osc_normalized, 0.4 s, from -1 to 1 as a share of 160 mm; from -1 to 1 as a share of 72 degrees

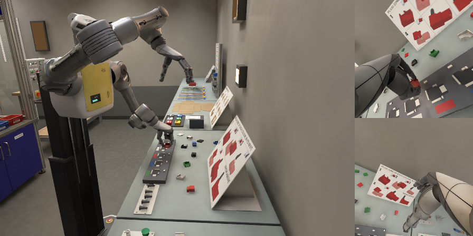R 541 -24 1334, 0 0 -100, 100 0 0, 104, tips 9 -10 133, 25 112 135, 7 113 135, -11 113 131. L 406 178 927, 1 12 -99, -96 -29 -5, 13, tips 15 -29 134, 17 -70 136, 7 -48 68, -11 -47 60. Base. Camera 878 -979 1475, -31 90 -30, 95 32 -3

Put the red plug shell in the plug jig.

[-0.001, -0.005, 0.000, 0.000, 0.000, 0.000, -1.00, 0.000, 0.000, 0.000, 0.000, 0.000, 0.000, 0.000, 0.000, 0.000, 0.000, 0.000, 0.000, -0.108, -0.201, -0.033, 0.005, 0.003, -0.022, 1.00, 0.000, 0.000, 0.000, 0.000, 0.000, 0.000, 0.000, 0.000, 0.000, 0.000, 0.000, 0.000, 0.000, 0.000, 0.000]
